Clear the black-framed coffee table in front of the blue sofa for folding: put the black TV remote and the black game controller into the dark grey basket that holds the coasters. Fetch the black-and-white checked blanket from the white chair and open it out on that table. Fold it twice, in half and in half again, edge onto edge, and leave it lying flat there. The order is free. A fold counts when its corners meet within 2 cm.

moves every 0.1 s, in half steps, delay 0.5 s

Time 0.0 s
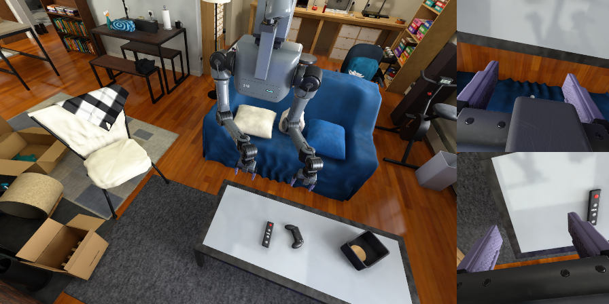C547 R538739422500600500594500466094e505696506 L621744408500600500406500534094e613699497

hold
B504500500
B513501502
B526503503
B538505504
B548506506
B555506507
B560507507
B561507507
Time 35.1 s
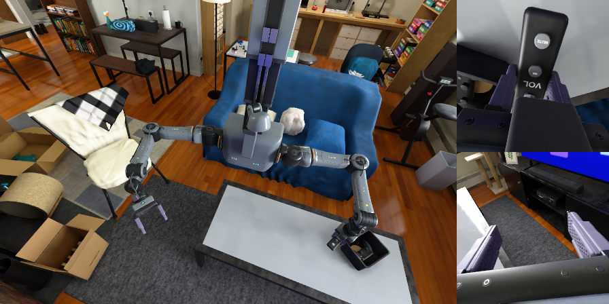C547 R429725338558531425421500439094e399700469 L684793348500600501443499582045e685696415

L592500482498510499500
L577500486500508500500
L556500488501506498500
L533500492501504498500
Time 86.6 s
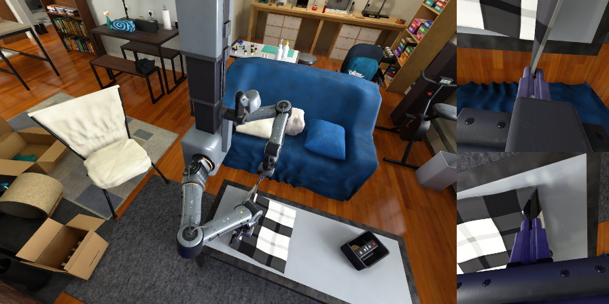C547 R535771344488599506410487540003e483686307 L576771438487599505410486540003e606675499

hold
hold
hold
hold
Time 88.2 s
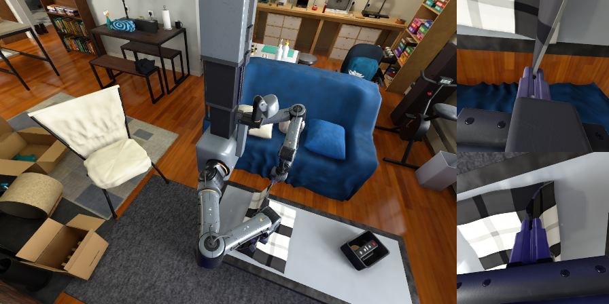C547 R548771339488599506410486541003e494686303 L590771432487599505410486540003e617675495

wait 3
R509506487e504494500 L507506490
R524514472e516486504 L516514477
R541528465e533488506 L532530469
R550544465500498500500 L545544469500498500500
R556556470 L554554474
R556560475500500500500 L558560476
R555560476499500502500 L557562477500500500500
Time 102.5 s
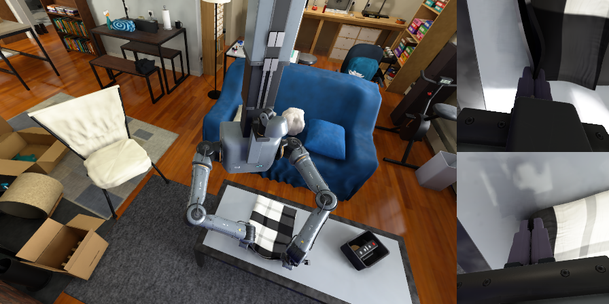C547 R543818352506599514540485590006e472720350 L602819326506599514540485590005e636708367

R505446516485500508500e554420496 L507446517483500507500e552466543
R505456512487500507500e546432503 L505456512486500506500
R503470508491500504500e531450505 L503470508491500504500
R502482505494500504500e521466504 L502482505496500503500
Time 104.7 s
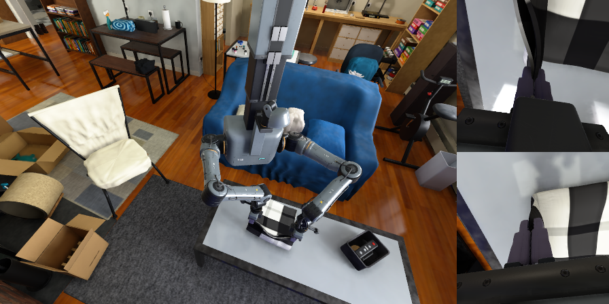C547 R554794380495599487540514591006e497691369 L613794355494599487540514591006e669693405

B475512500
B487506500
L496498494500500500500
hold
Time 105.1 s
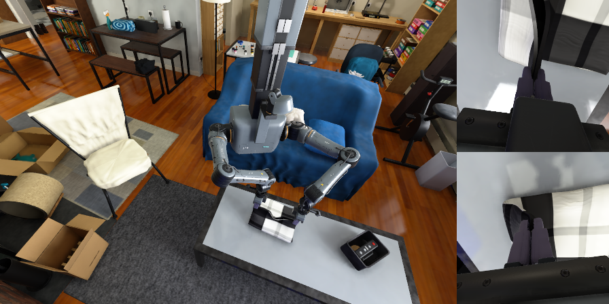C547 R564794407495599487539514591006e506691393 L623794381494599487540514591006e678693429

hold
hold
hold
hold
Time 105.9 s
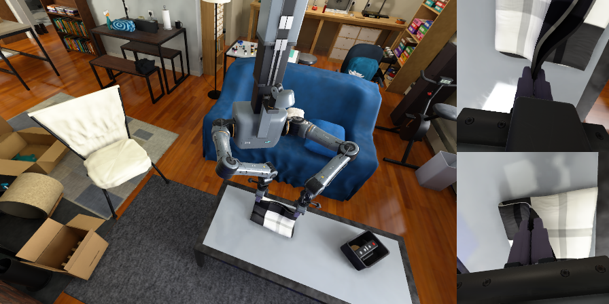C547 R566794412495599487539514591006e509691400 L625794386494599487540514591006e681693436

hold
R499500497 L499500497
R498500495 L498500495 B498501500
R497500492 L497500492 B496502500
R498500490 L497500492 B495502500
R496500487 L496500487 B493503500
R492500480 L493500478 B491504500
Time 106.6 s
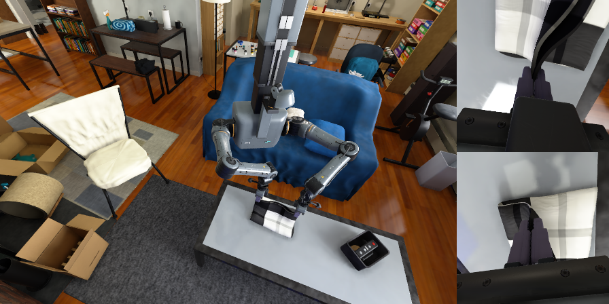C547 R566794411495599487539514591006e509691400 L625794386494599487540514591006e681693436

R493500478 L493500478 B490504500
R493500478 L493500478 B489504500
R492500476 L492500476 B488505500
R491500473 L491500473 B487506500
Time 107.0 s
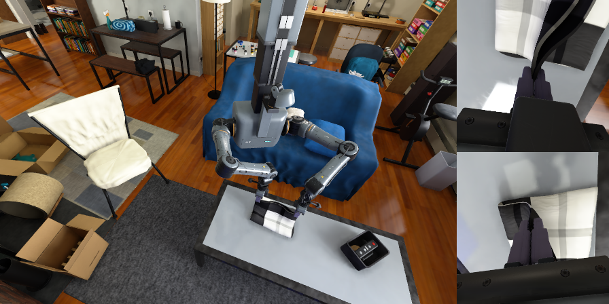C547 R566794411495599487539514591006e508691402 L625794386495599487540514591006e680694437

R492500471 L492500471 B486506500
R492500471 L492500471 B485506500
R490500470 L490500470 B485506500
R490500470 L492500471 B486506500
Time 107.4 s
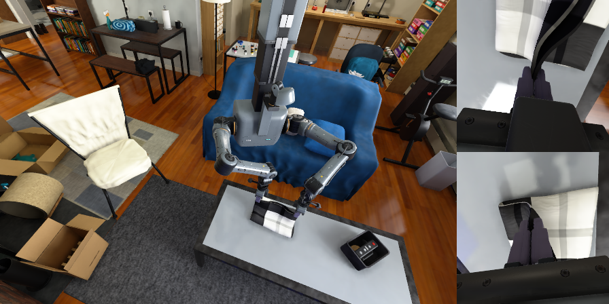C547 R566794411495599487539514591006e507690407 L625794385494599487540514591006e678694439

R492498471 L492498471 B486506500
R492498471 L490498470 B487506500
R490500475e493492501 L490500475 B487505500
R492502476 L492500476 B488505500
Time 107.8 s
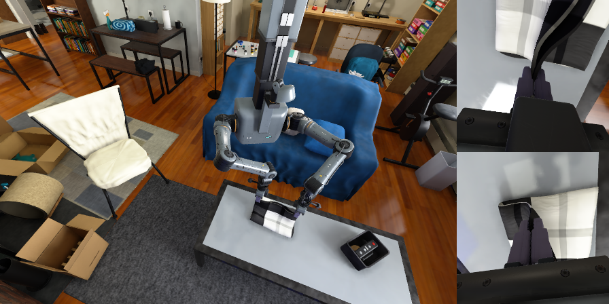C547 R566794411495599487539514591006e506690414 L625794386494599487540514591006e676695442

R493500478 L493500478 B489505500
R495500479 L496500482 B491504500
R496498482 L496500482 B492503500
R496500487 L495500484 B494502500
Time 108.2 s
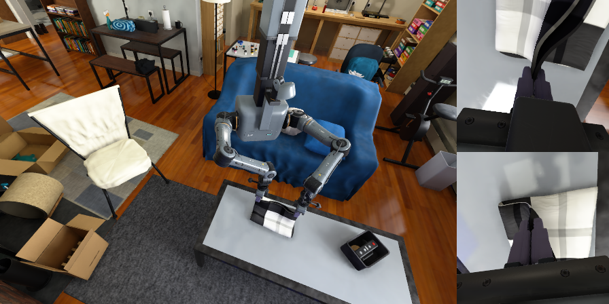C547 R566794411495599487539514591006e506690420 L625794386494599487540514591006e673695446

R496500491 L496500491 B496502500
R496500494 L498500495 B497502500
hold
hold
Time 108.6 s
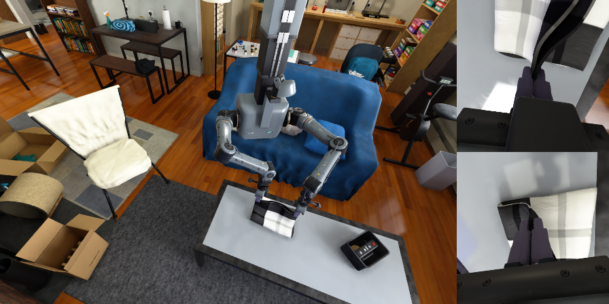C547 R566794412495599487539514591006e506689425 L625794386495599487540514591006e671696448

hold
hold
hold
R507502513497500501500 L507502508497500501500
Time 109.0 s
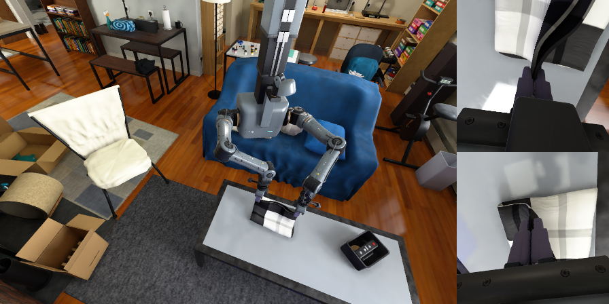C547 R566794412495599487540514591006e506689426 L625794386494599487540514591006e670696449

R516504526495500502500 L515504519495500502500
R527510543494502504500 L523510534494500504500
R533518553490502506500 L528518541490502506500
R530534551485502508500 L527534543485502508500
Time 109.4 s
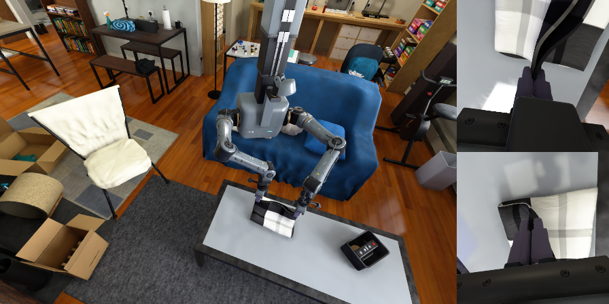C547 R566794412495599487539514591006e506689426 L625794386494599487540514591006e670696449

R524548546482502509500 L523548543482502509500
R517554540482502509500 L517554540482502509500
R518554536483502507500e578538515 L516554535482502509500
R516552531484502505500 L514552530485502508500
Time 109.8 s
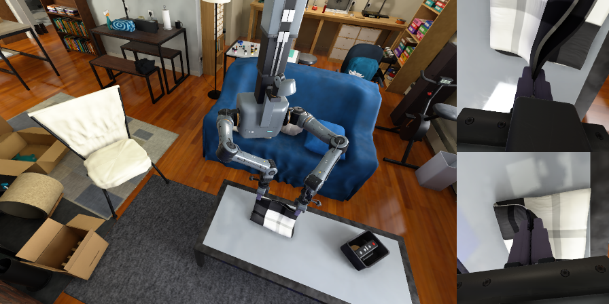C547 R570796419492598483540518590006e514691426 L628796391493598483540519590006e680697455

R513548527488502505500 L513550527488502505500
R507542522494500504500 L510542521492500503500e511520517
R505536516496500503500 L506534514
R503524508 L504524509
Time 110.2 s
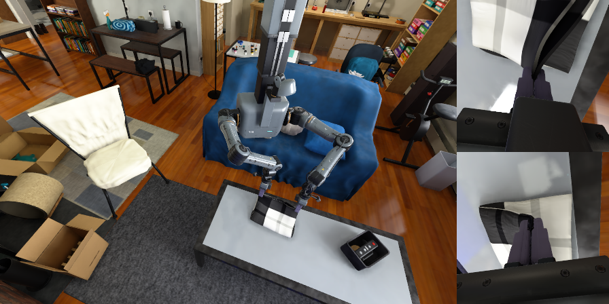C547 R576808429485594469539534585006e531700429 L634808401485594469539534585006e692705466

R502514505 L504516506500502500500
R499508502 L501510503
hold
hold
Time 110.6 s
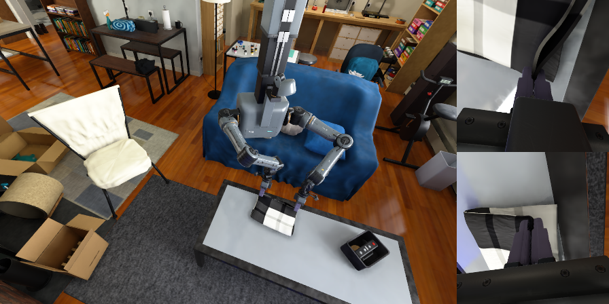C547 R578817434482591463539541583006e541708432 L636817406483591463539541583007e696710470

R500502500
hold
R497502501500500500533 L497502501501500498533
hold
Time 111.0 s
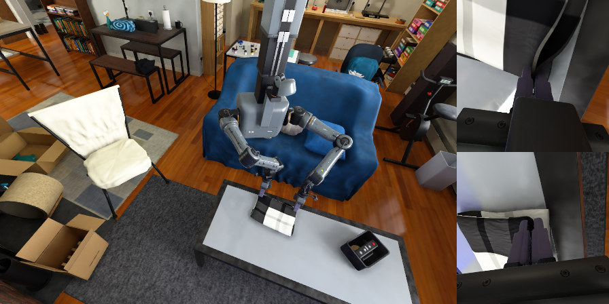C547 R578819435482591463539541582007e542710433 L637819407482591463539541582007e696711471

hold
hold
hold
L501500498
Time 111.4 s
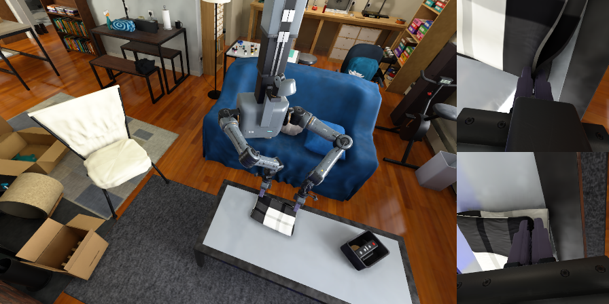C547 R578819435482591463539541582007e542710433 L637819407483591463539541582007e696711471

R502498501503500499500
R504494505504500497500 L502496505503500499500
R504488509506500496500 L505488512508500497500
R507474517509500496500 L510472516511500497500
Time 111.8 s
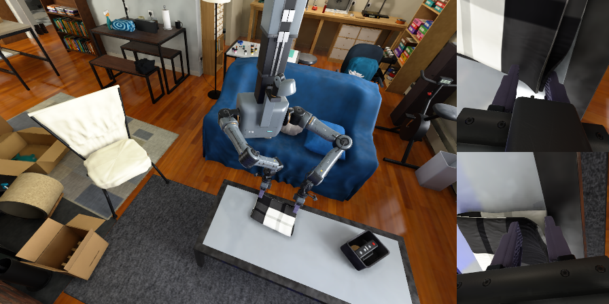C547 R578820435482591463539541582040e542710433 L636819407483591463539541582040e696711471

R507458517512500495500 L510456516512500495500
R501442512514500494500e471448487 L511442510513500493500
R491434504517500493500e462424487 L508432497515500492500e498472495
R483434498521500490500e430430482 L510434485523500490500e475452465
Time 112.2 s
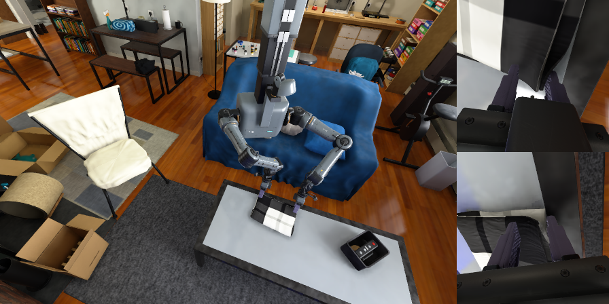C547 R579818436484592466540538584040e540709432 L637818408484593466540538584040e696710471

R477438497526500489500e405450480 L513440480527500487500
R478452495523500490500e419468488 L508450480522500489500
R486472497515500492500 L505470489517500493500
R496488503 L505486498
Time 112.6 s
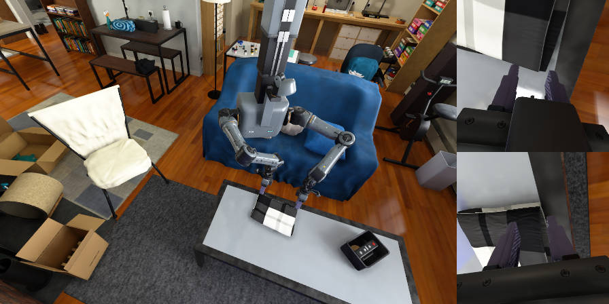C547 R579806439489596475541527587040e533698429 L639806410488596475541528587040e696703471

R499498502503500499500
L503500499501500498500
hold
L498500499
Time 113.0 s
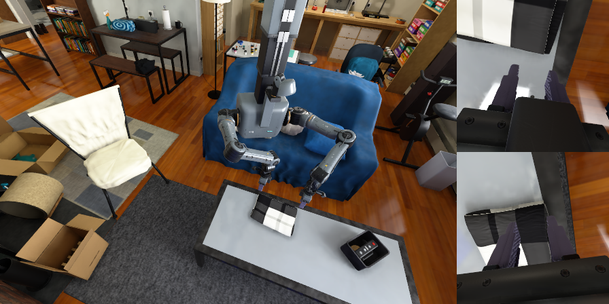C547 R575795438496600491542510590040e517690426 L641796406495599491543510590040e689694462

hold
hold
hold
hold
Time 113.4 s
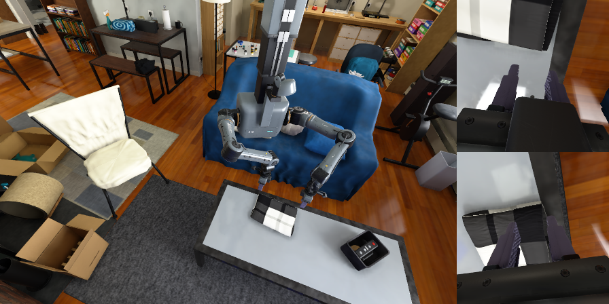C547 R575795438497600492542509590040e516690426 L642795406496600492543509590040e688694462

hold
hold
hold
hold
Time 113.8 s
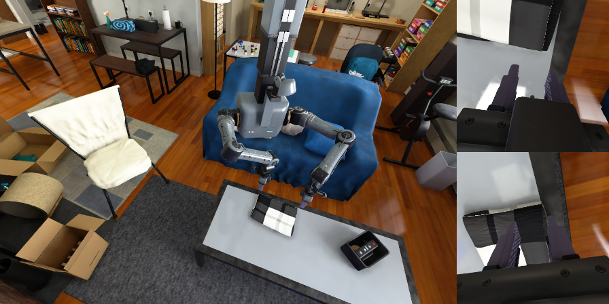C547 R574795438497600492542509590040e516690426 L641795407496600492543508590040e688694462

hold
hold
hold
hold
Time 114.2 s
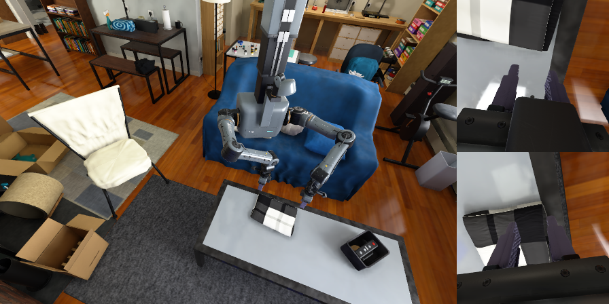C547 R574795438497600492542509590040e516690426 L641795407496600492543509590040e688694462

hold
hold
hold
hold
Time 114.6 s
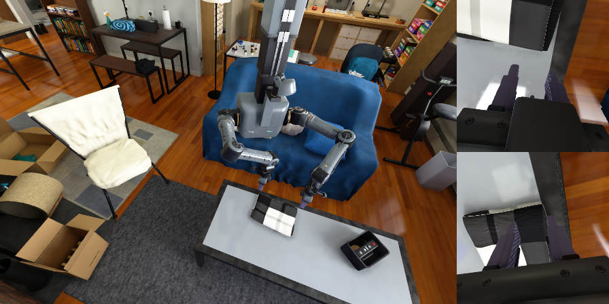C547 R574795438497600492542509590040e516690426 L641795407496600492543509590040e688694462

done
